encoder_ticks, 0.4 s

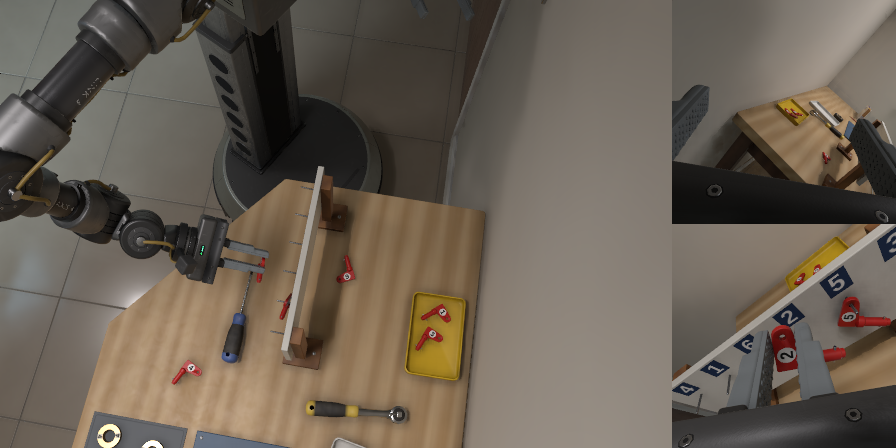R joints -18 92 -64 115 51 14 -96, 342 -458 216, 81 47 -36, 32 -85 -41, 18. L joints -44 18 2 129 -23 12 -146, 302 188 225, 83 -56 1, -52 -75 40, 110. Torso joints 885. Camera 651 -637 1325, -21 27 -94, 79 62 0
1849,3092,1317,3355,2626,2205,960,18,1542,2248,2073,3519,1788,2184,390,110,885

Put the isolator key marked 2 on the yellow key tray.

1902,3223,1457,3519,2426,1949,1025,0,1542,2248,2073,3521,1788,2183,390,110,885
